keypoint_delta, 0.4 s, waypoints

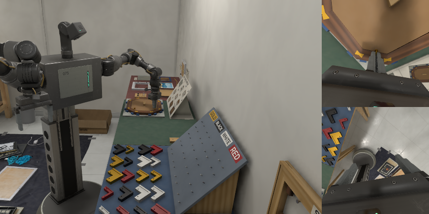R -486 471 953, 0 100 0, -67 0 -74, 110. L -17 782 1973, 0 100 0, 68 0 74, 3. Base. Camera 1643, 2 37 93, 100 -5 0

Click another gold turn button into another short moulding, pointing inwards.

R500501498 L500506499497499497503499504 B500500500
